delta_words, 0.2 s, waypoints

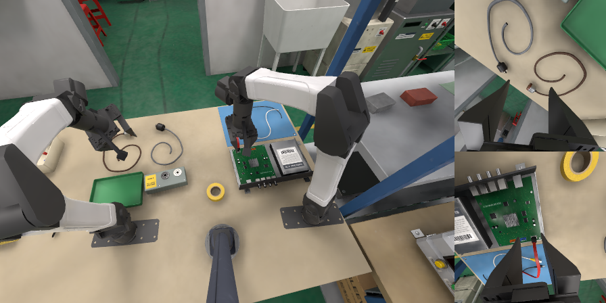R 54 540 377, 0 100 0, -98 0 -20, 40. L -356 521 398, 6 88 47, -81 32 -50, 75. Camera 632, 0 83 56, 100 0 0

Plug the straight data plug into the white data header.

done
